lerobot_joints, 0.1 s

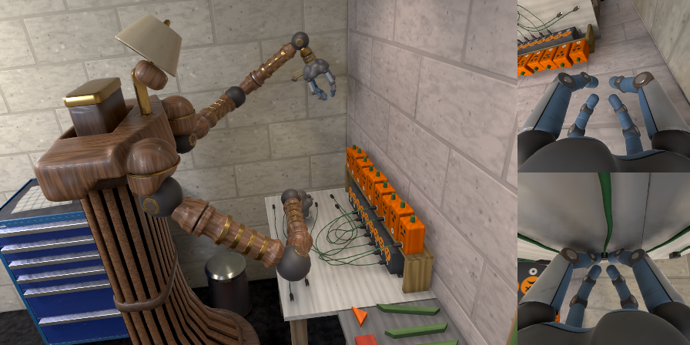R joints 19 58 -98 104 37 -44 -17, 580 291 25, 27 72 -65, -47 68 56, 20, tips 0 -19 178, 20 2 179, 0 21 179, -21 0 179. L joints 63 93 -54 80 85 -100 -43, 771 535 499, 42 -11 -90, -45 84 -31, 34, tips 0 27 179, 27 0 178, 0 -27 179, -27 0 179. Torso joints 310. Base. Camera 364 -1204 986, 2 90 -44, 99 -7 -10
{"right_j1.pos": 18.9, "right_j2.pos": 58.0, "right_j3.pos": -98.2, "right_j4.pos": 104.4, "right_j5.pos": 37.2, "right_j6.pos": -44.1, "right_j7.pos": -16.5, "right_grip.pos": 10, "right_thumb_x.pos": 0.0, "right_thumb_y.pos": -18.6, "right_thumb_z.pos": 177.7, "right_index_x.pos": 20.4, "right_index_y.pos": 1.9, "right_index_z.pos": 178.8, "right_middle_x.pos": 0.1, "right_middle_y.pos": 21.0, "right_middle_z.pos": 178.9, "right_ring_x.pos": -20.5, "right_ring_y.pos": 0.4, "right_ring_z.pos": 179.0, "left_j1.pos": 62.6, "left_j2.pos": 93.1, "left_j3.pos": -54.0, "left_j4.pos": 79.9, "left_j5.pos": 85.1, "left_j6.pos": -100.3, "left_j7.pos": -42.7, "left_grip.pos": 18, "left_thumb_x.pos": 0.0, "left_thumb_y.pos": 27.1, "left_thumb_z.pos": 178.8, "left_index_x.pos": 26.9, "left_index_y.pos": -0.2, "left_index_z.pos": 178.5, "left_middle_x.pos": 0.5, "left_middle_y.pos": -27.0, "left_middle_z.pos": 179.1, "left_ring_x.pos": -27.3, "left_ring_y.pos": 0.3, "left_ring_z.pos": 178.5, "t1.pos": 310.3, "forward.pos": 0.0, "left.pos": 0.0, "turn_left.pos": 0.0}

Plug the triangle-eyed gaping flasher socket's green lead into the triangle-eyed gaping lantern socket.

{"right_j1.pos": 18.8, "right_j2.pos": 57.9, "right_j3.pos": -98.2, "right_j4.pos": 104.2, "right_j5.pos": 37.1, "right_j6.pos": -44.0, "right_j7.pos": -16.5, "right_grip.pos": 0, "right_thumb_x.pos": 0.0, "right_thumb_y.pos": -5.6, "right_thumb_z.pos": 169.0, "right_index_x.pos": -3.7, "right_index_y.pos": -0.7, "right_index_z.pos": 163.1, "right_middle_x.pos": 0.1, "right_middle_y.pos": -2.9, "right_middle_z.pos": 163.0, "right_ring_x.pos": 3.4, "right_ring_y.pos": 0.4, "right_ring_z.pos": 163.2, "left_j1.pos": 62.6, "left_j2.pos": 93.1, "left_j3.pos": -54.0, "left_j4.pos": 79.8, "left_j5.pos": 85.2, "left_j6.pos": -100.3, "left_j7.pos": -42.7, "left_grip.pos": 18, "left_thumb_x.pos": 0.0, "left_thumb_y.pos": 26.2, "left_thumb_z.pos": 178.1, "left_index_x.pos": 27.2, "left_index_y.pos": -0.1, "left_index_z.pos": 178.6, "left_middle_x.pos": 0.2, "left_middle_y.pos": -26.7, "left_middle_z.pos": 178.8, "left_ring_x.pos": -27.0, "left_ring_y.pos": 0.2, "left_ring_z.pos": 178.5, "t1.pos": 310.1, "forward.pos": 0.2, "left.pos": 0.1, "turn_left.pos": 0.0}
